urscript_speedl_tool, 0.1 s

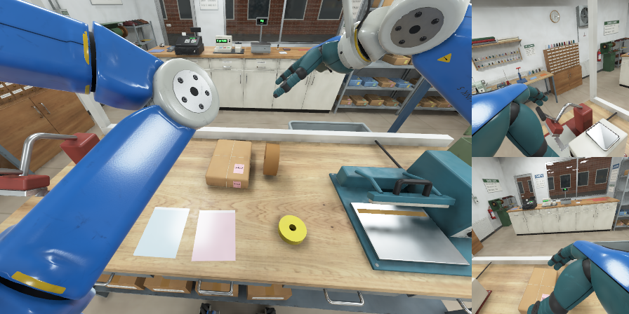R 103 139 395, -71 69 13, 27 9 96, 77, tips 15 2 125, 21 93 126, 4 95 125. L -422 96 241, -1 83 56, 96 16 -22, 96, tips 15 26 116, 21 -115 119, 4 -116 120. Base. Head 3 42. Camera 646, 0 67 74, 100 0 0

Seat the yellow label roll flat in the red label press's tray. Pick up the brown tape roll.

speedl(in_tool([-0.076, 0.084, 0.075, -0.36, -0.07, 0.46]), a=5) # right
rq_move(41) # right
set_thumb([0.000, 0.000, 0.000]) # right
set_index([0.000, -0.009, -0.005]) # right
set_middle([0.000, 0.000, 0.000]) # right
speedl(in_tool([0.105, 0.051, 0.204, 0.12, -0.24, 0.26]), a=5) # left
rq_move(0) # left
set_thumb([0.000, -0.029, 0.012]) # left
set_index([0.000, 0.000, 0.000]) # left
set_middle([0.000, 0.000, 0.000]) # left
set_base([0.000, 0.000, 0.00])
set_head([0.00, 0.00])
